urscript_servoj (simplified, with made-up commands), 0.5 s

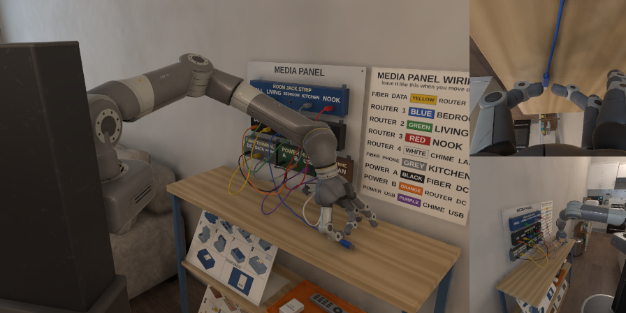R joints 10 79 -63 93 -97 -51 138, 375 -543 33, -16 -31 -94, 80 -59 6, 13, tips 0 -20 158, 30 114 166, 0 16 161, -30 100 174. Torso joints 807. Base. Camera -561 -465 582, 92 23 -33, 23 -97 -3
servoj([0.1801, 1.3862, -1.0940, 1.6229, -1.6872, -0.8891, 2.4089])
rq_move(233)
set_thumb([0.000, -0.020, 0.158])
set_index([0.030, 0.114, 0.166])
set_middle([0.000, 0.016, 0.161])
set_ring([-0.030, 0.100, 0.174])
set_torso([0.807])
set_base([0.000, 0.000, 0.0000])

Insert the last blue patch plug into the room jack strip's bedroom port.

servoj([0.1926, 1.3783, -1.0983, 1.6226, -1.6868, -0.8907, 2.3822])
rq_move(235)
set_thumb([0.000, -0.019, 0.158])
set_index([0.030, 0.124, 0.157])
set_middle([0.000, 0.016, 0.160])
set_ring([-0.030, 0.124, 0.158])
set_base([0.000, 0.000, 0.0002])
